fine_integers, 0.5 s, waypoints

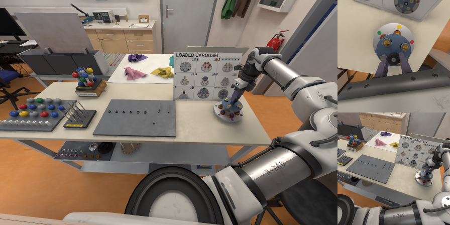R 748 -324 128, 1 0 -100, 51 -86 0, 30. Base. Camera 248 6 543, 66 5 -75, 8 -100 0
74828,-32442,12833,30259,8372,83,3026,0,0,0

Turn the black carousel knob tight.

74817,-32441,12835,30333,8099,83,6623,-9,-23,-2
